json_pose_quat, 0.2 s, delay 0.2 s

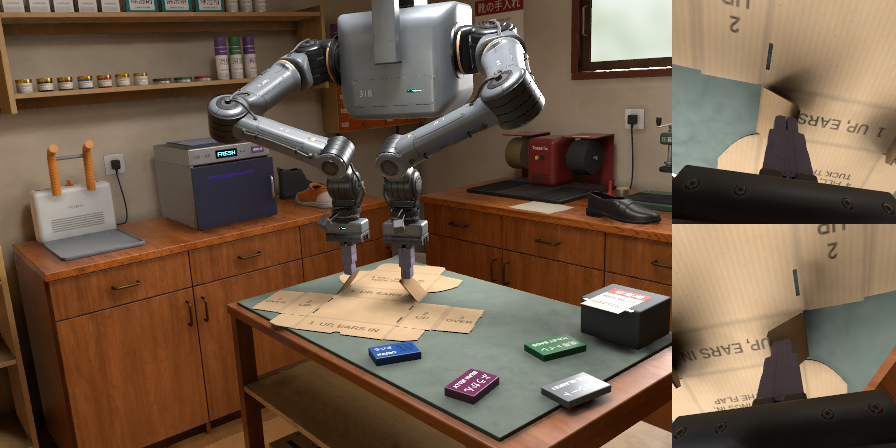R 281 -55 903, 0 0 -100, 2 -100 0, 0. L 278 92 903, 0 0 -100, 2 -100 0, 0. Base. Camera 1622 619 1359, -86 -45 -22, -45 89 -7
{"right": {"position": [0.281, -0.055, 0.903], "rotation": [0.000, -1.000, -0.009, -0.001], "gripper": 0.000}, "left": {"position": [0.278, 0.092, 0.903], "rotation": [0.001, 1.000, 0.010, 0.000], "gripper": 0.000}, "base": [0.000, 0.000, 0.000]}

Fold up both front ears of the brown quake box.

{"right": {"position": [0.332, -0.094, 0.937], "rotation": [-0.007, -1.000, -0.009, -0.001]}, "left": {"position": [0.329, 0.131, 0.938], "rotation": [-0.004, 1.000, 0.010, -0.002], "gripper": 0.005}}
